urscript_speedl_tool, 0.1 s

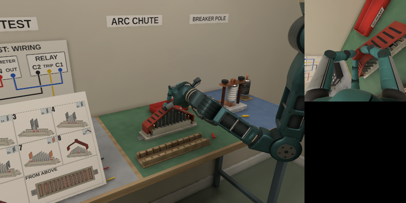R 72 357 882, -42 51 75, 25 86 -45, 21, tips 0 -8 145, 21 12 151, -20 12 151. Base. Camera 1361, 0 38 93, 100 1 0

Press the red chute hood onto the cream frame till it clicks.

speedl(in_tool([0.000, -0.010, -0.009, 0.00, 0.00, 0.00]), a=5)
rq_move(246)
set_thumb([0.000, 0.000, 0.000])
set_index([0.000, 0.000, 0.000])
set_middle([0.000, 0.000, 0.000])
set_base([0.000, 0.000, 0.00])
